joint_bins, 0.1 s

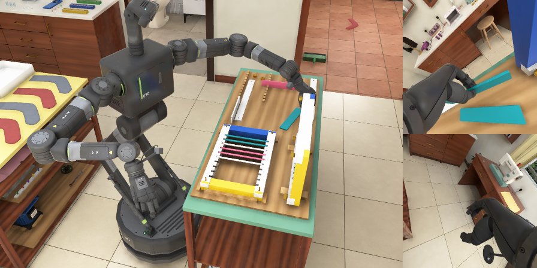R joints 62 77 -64 118 49 -73 66, 454 -389 141, 0 0 -100, 93 -37 0, 50, tips 15 14 124, 24 79 126, 6 80 126, -10 40 66, -21 39 59. L joints 78 67 -82 71 66 -51 36, 564 548 110, 0 0 -100, -91 -41 0, 2, tips 15 -37 125, 25 -53 126, 7 -55 125, -10 -40 59, -21 -40 53. Torso joints 297. Base. Camera 1181 -907 1171, -52 58 -63, 76 65 -3

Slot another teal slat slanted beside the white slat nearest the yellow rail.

128 128 128 128 128 128 128 133 128 128 128 128 128 128 128 128 128 128 128 128 128 128 128 130 129 130 138 132 120 123 0 128 128 128 128 128 128 128 128 128 128 128 128 128 128 128 128 128 128 128
